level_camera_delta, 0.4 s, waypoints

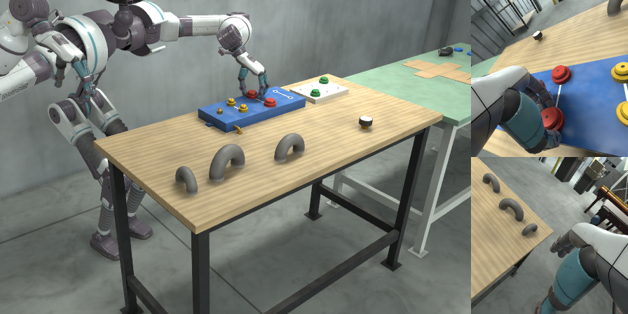R -474 511 1348, 0 100 0, 84 0 -54, 119, tips 21 -14 152, 30 130 154, 6 130 155. L 89 729 1913, -1 100 0, -95 -1 31, 44, tips 21 -26 153, 34 -90 154, 9 -90 154. Base. Camera 1640, 1 48 88, 100 -2 0

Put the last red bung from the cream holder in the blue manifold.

R500500500 L500498500499500500501t500501500i500499500m500499500
